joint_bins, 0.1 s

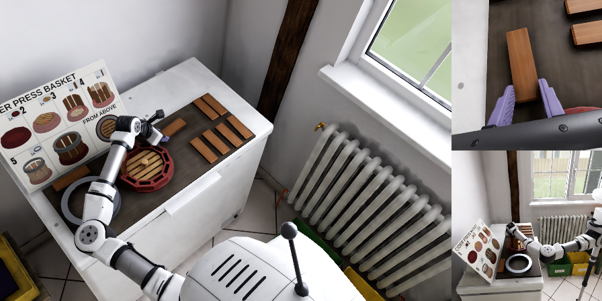R joints -29 81 78 78 82 67 31, 872 -224 33, 15 -60 -79, -97 -24 -1, 37. Torso joints 570. Base. Camera 109 158 1167, 42 -40 -82, -57 -82 11

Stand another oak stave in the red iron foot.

127 134 127 131 128 131 130 60 128 128 128 128
